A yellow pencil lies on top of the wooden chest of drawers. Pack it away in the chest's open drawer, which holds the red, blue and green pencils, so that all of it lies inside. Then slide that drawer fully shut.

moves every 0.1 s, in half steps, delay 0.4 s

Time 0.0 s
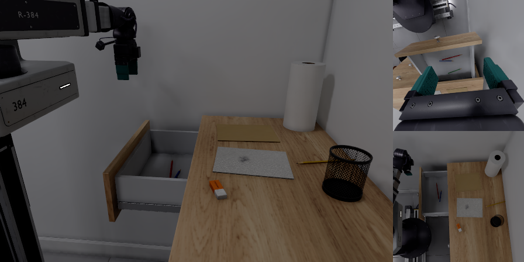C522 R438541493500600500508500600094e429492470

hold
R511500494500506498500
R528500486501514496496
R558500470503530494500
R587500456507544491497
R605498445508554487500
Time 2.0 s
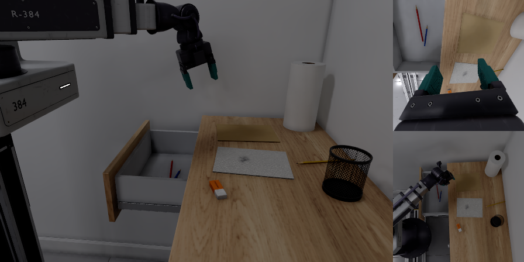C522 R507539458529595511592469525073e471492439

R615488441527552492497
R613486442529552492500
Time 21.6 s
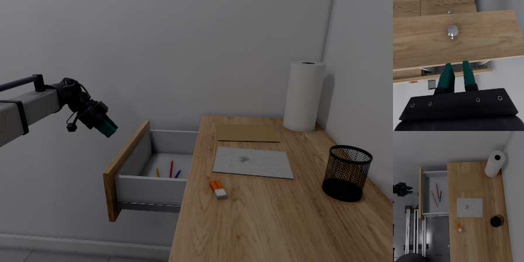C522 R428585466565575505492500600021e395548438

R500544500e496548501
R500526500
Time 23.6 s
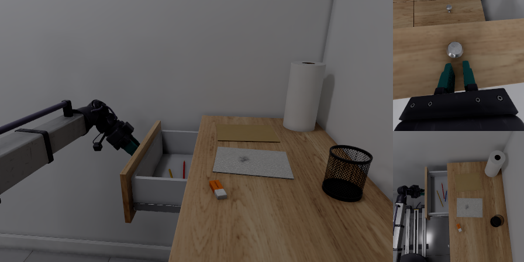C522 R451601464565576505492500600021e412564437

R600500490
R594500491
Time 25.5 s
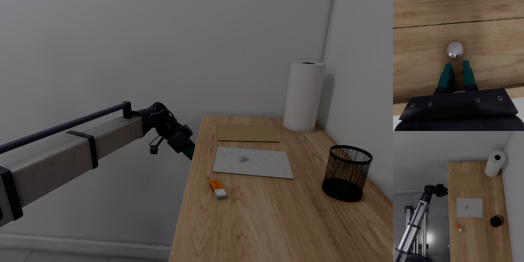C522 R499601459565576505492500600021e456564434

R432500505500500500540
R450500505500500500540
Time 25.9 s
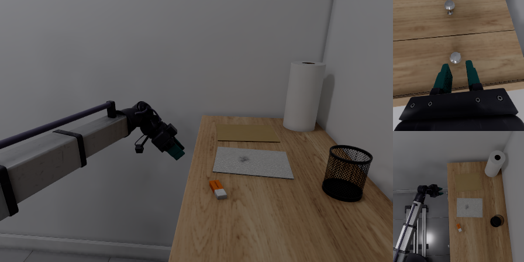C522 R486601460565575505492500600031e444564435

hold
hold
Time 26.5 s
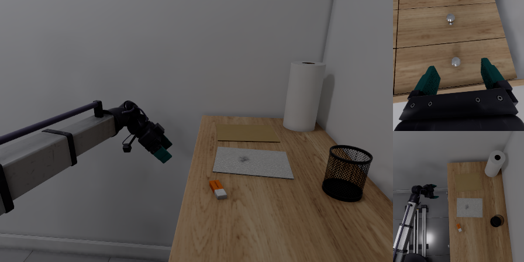C522 R476601461565576505492500600090e435564435

hold
hold
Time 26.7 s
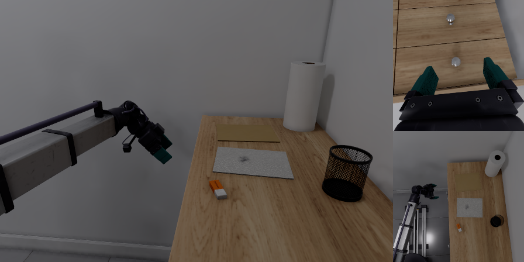C522 R476601461565576505492500600094e435564435

hold
hold
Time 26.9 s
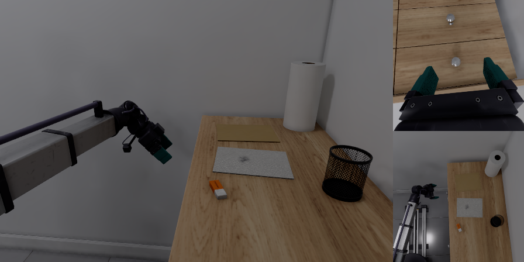C522 R476601461565576505492500600094e435564435

hold
hold
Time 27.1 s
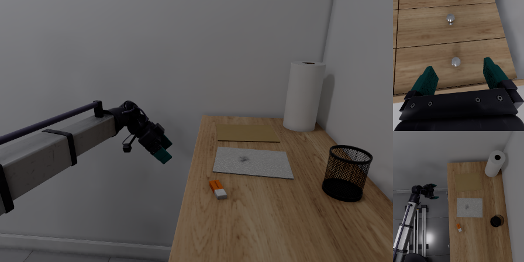C522 R476601461565576505492500600094e435564435

hold
hold
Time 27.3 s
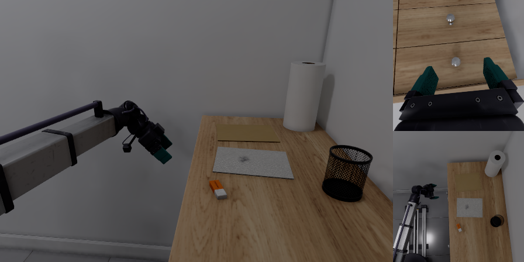C522 R476601461565576505492500600094e435564435

done
